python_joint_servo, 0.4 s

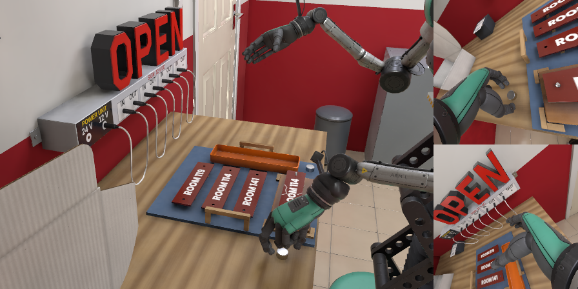R joints 19 23 1 110 48 -69 71, 557 -176 318, 29 87 -39, 86 -42 -31, 96, tips 15 -12 123, 21 106 124, 4 106 125, -13 107 122, -28 104 102. L joints -14 58 -15 113 13 -57 67, 391 365 32, 0 0 -100, -91 -41 0, 46, tips 15 -17 124, 24 -79 125, 7 -78 125, -10 -40 65, -21 -39 59. Torso joints 364. Base. Camera 360 1083 633, 23 -86 -45, -96 -26 2
right.servo_j([0.332, 0.401, 0.017, 1.925, 0.834, -1.213, 1.246])
right.gripper.move(0.096)
right.move_thumb(0.015, -0.012, 0.123)
right.move_index(0.021, 0.106, 0.124)
right.move_middle(0.004, 0.106, 0.125)
right.move_ring(-0.013, 0.107, 0.122)
right.move_little(-0.028, 0.104, 0.102)
left.servo_j([-0.245, 1.012, -0.268, 1.971, 0.220, -0.993, 1.169])
left.gripper.move(0.046)
left.move_thumb(0.015, -0.017, 0.124)
left.move_index(0.024, -0.079, 0.125)
left.move_middle(0.007, -0.078, 0.125)
left.move_ring(-0.010, -0.040, 0.065)
left.move_little(-0.021, -0.039, 0.059)
torso.move(0.364)
base.move(0.000, 0.000, 0.000)

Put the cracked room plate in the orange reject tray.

right.servo_j([0.333, 0.402, 0.017, 1.924, 0.835, -1.214, 1.246])
left.servo_j([-0.223, 1.117, -0.252, 2.151, 0.331, -1.066, 1.107])
left.gripper.move(0.067)
left.move_thumb(0.015, -0.006, 0.124)
left.move_index(0.024, -0.088, 0.125)
left.move_middle(0.007, -0.088, 0.125)
left.move_ring(-0.010, -0.040, 0.066)
left.move_little(-0.021, -0.039, 0.060)
